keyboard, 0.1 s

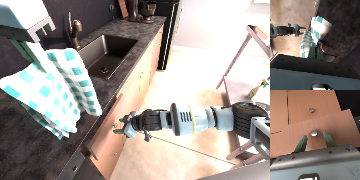R -80 554 320, -71 65 27, -36 0 -93, 55. L -192 141 222, -3 99 16, -97 -7 24, 3. Base. Head -12 44. Camera 1379, 0 69 72, 100 0 0

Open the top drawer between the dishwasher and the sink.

R> a5 f6 w3 L> e4 j1
